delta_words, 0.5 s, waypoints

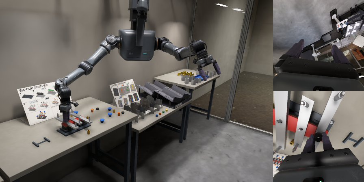R -482 711 1422, 0 100 0, -9 0 -100, 28. L 492 301 1301, 45 83 -34, 88 -36 29, 94. Base. Camera 1658, 2 31 95, 100 -5 0

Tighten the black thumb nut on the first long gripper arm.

R down 1 away 1 cw 36 close 28 L right 0 B500500500
